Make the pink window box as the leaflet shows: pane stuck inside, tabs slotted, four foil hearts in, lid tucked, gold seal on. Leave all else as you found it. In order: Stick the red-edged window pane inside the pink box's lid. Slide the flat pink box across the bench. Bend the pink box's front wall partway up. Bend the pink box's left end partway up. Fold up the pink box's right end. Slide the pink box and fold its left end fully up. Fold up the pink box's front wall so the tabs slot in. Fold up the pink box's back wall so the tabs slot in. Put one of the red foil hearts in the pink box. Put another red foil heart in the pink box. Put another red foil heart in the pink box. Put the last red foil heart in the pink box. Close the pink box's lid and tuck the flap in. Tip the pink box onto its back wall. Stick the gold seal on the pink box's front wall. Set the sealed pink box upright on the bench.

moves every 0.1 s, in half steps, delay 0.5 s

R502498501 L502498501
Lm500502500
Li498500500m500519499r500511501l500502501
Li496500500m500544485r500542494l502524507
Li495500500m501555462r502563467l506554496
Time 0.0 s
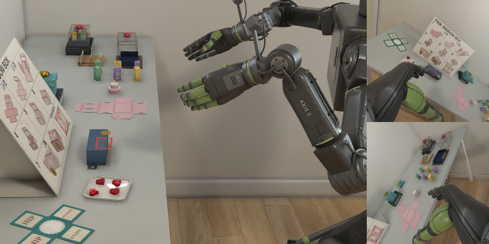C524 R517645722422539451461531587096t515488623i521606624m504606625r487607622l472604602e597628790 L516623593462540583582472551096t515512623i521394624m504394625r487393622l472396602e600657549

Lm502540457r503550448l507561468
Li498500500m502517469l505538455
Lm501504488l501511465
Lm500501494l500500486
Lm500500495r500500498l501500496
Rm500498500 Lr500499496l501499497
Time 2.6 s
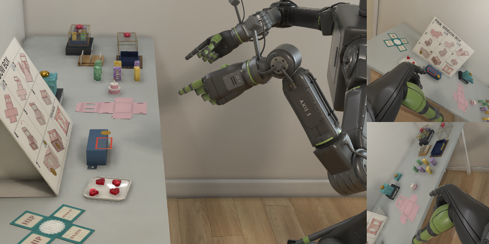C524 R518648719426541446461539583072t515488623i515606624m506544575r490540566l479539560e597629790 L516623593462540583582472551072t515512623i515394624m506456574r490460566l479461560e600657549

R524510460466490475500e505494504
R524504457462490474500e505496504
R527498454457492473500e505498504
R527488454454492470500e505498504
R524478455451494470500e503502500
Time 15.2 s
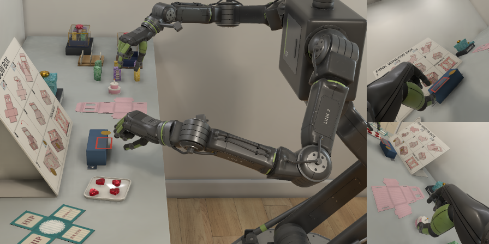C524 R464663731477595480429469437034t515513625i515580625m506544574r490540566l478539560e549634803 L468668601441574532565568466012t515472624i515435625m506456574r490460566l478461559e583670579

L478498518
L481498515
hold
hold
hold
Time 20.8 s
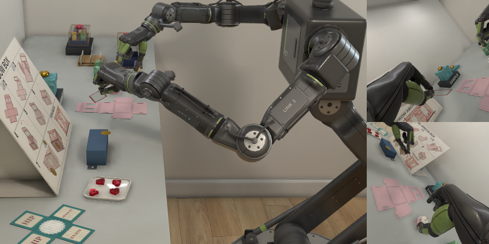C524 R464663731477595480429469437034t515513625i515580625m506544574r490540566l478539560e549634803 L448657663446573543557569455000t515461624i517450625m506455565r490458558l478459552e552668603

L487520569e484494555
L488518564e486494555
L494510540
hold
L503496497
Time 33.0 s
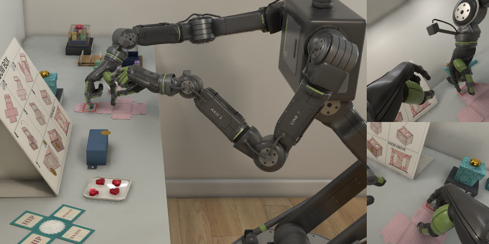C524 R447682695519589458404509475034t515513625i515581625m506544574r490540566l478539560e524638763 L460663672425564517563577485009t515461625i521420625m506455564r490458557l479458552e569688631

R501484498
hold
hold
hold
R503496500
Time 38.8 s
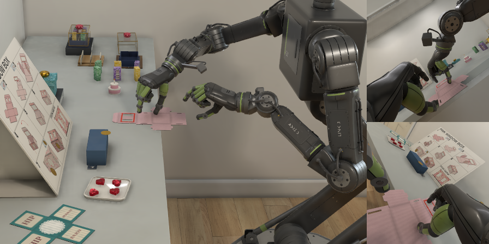C524 R482681683477595480429469437034t515513624i515581625m506544574r490540566l478539560e536651779 L515674671425564517562577485034t515487624i515420625m506456574r490459566l479460559e618693612

L475544516501498498500
Rt506491500 L474536512
L468520506500500500500
Rt507491500 L465504501500498500500e463504502
Rt507490501 L476486497500486500500e473506522
L493472499500478500500e487508542
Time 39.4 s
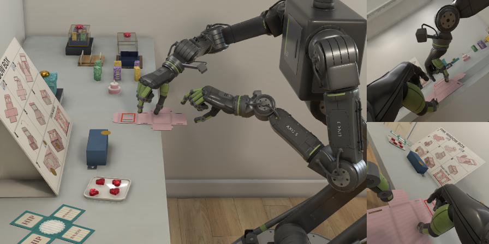C524 R483681683477595480429469437034t514514624i515581625m506544574r490540566l478539560e536651779 L513678673425564517562577485034t515487624i515420625m506456574r490459566l479460559e618693615

L497464500500482500500e476506521
L493462499e455500490
L484466497e443498474
L481472497t501498500e443496474
Rt507491500 L479478497e452496485
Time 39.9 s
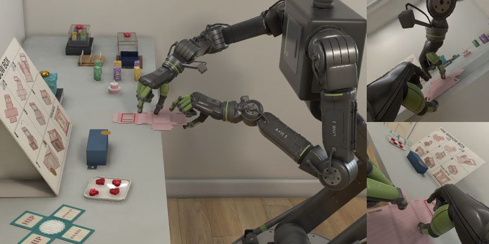C524 R482681683477595480429469437035t514513624i515581625m506544574r490540566l478539560e536651779 L505682674425564514563577489034t515487624i515420625m506456574r490459566l479460559e613695620

L480484498
L498498499t500497500
L518510500
L526520501
R505514497t506491499 L521528494500502500500
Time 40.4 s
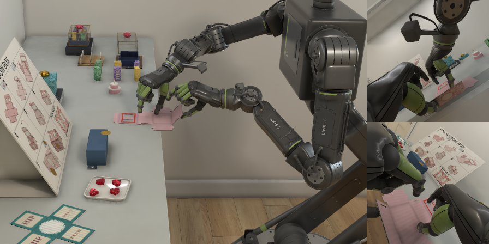C524 R483681683477595480429469437034t515513625i515581625m506544574r490540566l478539560e536651779 L502674674424564508564577494035t515488624i515420625m506456574r490459566l479460559e602695619

L507534468500508500500e533490457
L492536442500514500500t500501500e521478422
Rt506492500 L482532439500516500500e504472413
L476524452500514500500
L462512477500508500500
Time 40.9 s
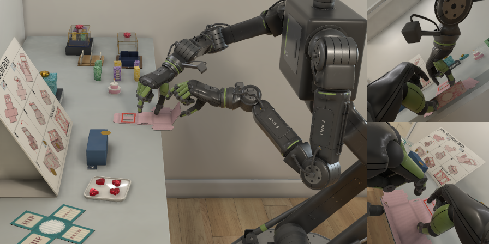C524 R482681683477595480429469437035t515513625i515581625m506544574r490540566l478539560e536651779 L503674674424564508564577494033t515486624i515420625m506456574r490459566l479460559e603695619

Rt506493501 L454500497
L470482503
Rt505493501 L490468502
Rt505493501 L500462506
Rt504493501 L501460511
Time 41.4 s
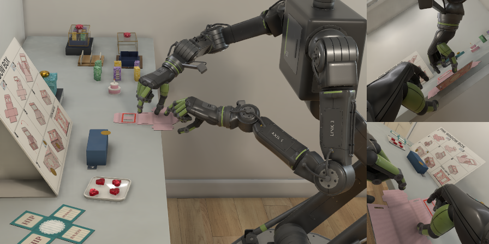C524 R482681683477595480429469437035t515512624i515581625m506544574r490540566l478539560e536651779 L500683662425564516563577487033t515486624i515420625m506456574r490459566l479460559e606690602

L501464520
Rt504494500 L500470524
L499478528t499499500
L499486526
L500496506
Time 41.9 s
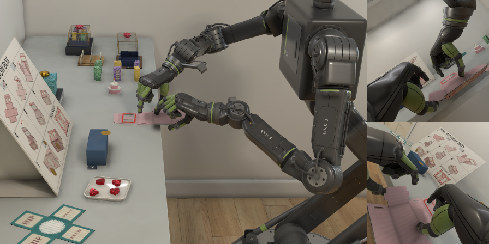C524 R482681683477595480429469437035t516512624i515581625m506544574r490540566l478539560e536651779 L494678662425564517563577486034t515487624i515420625m506456574r490459566l479460559e597689600

Rt504494500 L502506483e506492478
L503514473t501500500
Rt503495500 L502516470
L500500460
Rt504495501 L498484453
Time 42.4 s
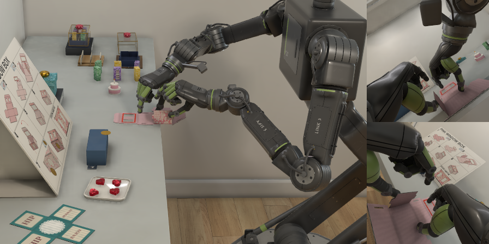C524 R483681683477595480429470437035t516513624i515581625m506544574r490540566l478539560e536651779 L494671668425564517563577486034t514487624i515420625m506456574r490459566l479460559e591690605

Rt504495501 L498484469
Rt504496501
L501498498
hold
R504508498 L500496500
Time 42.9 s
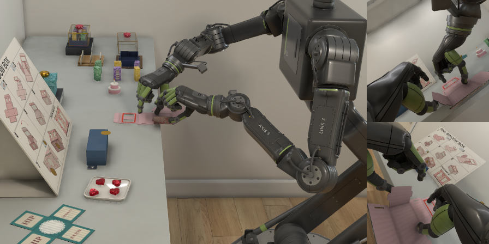C524 R483681683477595480429470437035t515513624i515581625m506544574r490540566l478539560e536651779 L494673662425564517563577486034t515487624i515420625m506456574r490459566l479460559e594688598

R506486500 L498482499497502497500
R507458504499498502500e494476510 L500468500495506493500
R508444509497498503500t499500500e495470517 L500470500488512487500
R515452516496502505500t497503500e504482522 L500482503485518481500
R523470528491510513500t496503499 L499490502482520478500
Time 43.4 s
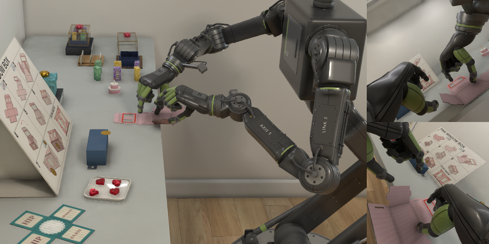C524 R483681683477595480429470437034t515513624i515581625m506544574r490540566l478539560e536651779 L494671658425564517563577486034t515486624i515420625m506456574r490459566l479460559e594686594

R531486538489518522500 L500492503482520478500
R535498542486522525500t499501500 L500492503483520477500
R537502543486522525500 L499494504483520477500
R537506543486522525500 L497498503483520477500
R537506543486522525500 L498500506483520477500
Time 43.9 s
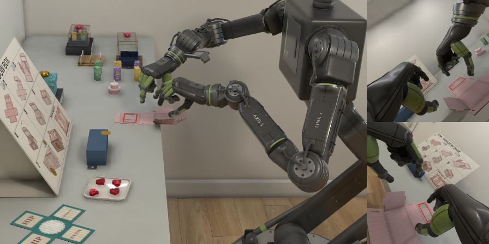C524 R485673685476595479429468437037t517511625i515581625m506544574r490540566l478539560e536647782 L493666658433572518568569475034t515486624i515420625m506456574r490459566l479460559e584677586

R537506543486522525500 L498500506482520478500
R537506543486522525500e572536521 L498500506482520478500
R535506542486522525500e570530517 L498504506483520477500
R534504538487520523500e566528513 L498504509483520477500
R521502524494512516500 L498504509483520477500
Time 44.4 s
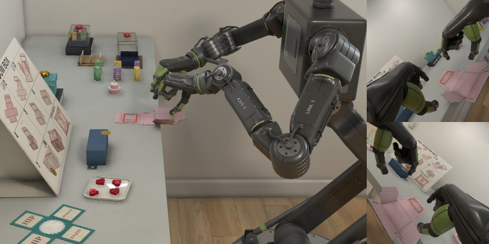C524 R492671694454585475428448454035t515513625i515581625m506544574r490540566l478539560e551658792 L493665659451586516573550454034t515486624i515420625m506456574r490459566l479460559e569662578

L496506507482520478500
L496508507482520478500
R501498498500500500500 L496508507483518477500
R501498498 L496508507484518478500
L496510507483520480500
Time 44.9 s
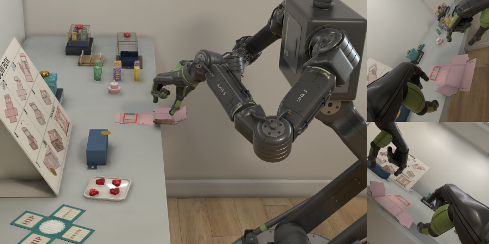C524 R501672707429567476437426479035t515513625i515581625m506544574r490540566l478539560e570667797 L493667660475597507570523432034t515486624i515420625m506456574r490459566l479460559e558652580

L496510507482520478500
L496510507483518480500
L498510506489514488500
L499514504494510495500
R503498500 L496526507498506499500
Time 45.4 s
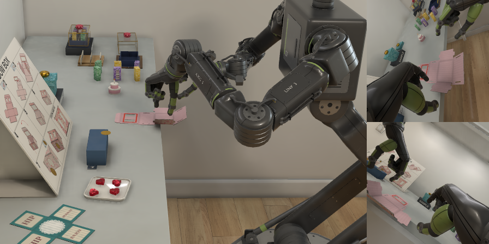C524 R502672708427565477438424480035t515513625i515581625m506544574r490540566l478539560e572668798 L492669662495600495560499420034t515486624i515420625m506456574r490459566l479460559e547646587

L495536512500504500500
L496526507
hold
hold
hold
